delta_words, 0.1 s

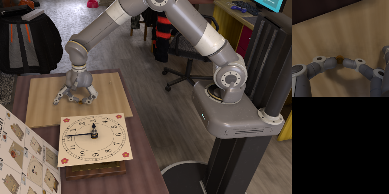R -244 784 1004, -4 100 0, -99 -4 10, 12, tips 0 -19 158, 30 105 171, 0 15 160, -30 104 172. Base. Camera 1640, 4 59 81, 100 -7 0

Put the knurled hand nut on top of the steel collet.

R right 3 up 36 near 6 ccw 1 close 12t500502499i500498501m500497498r500499501 B500500500
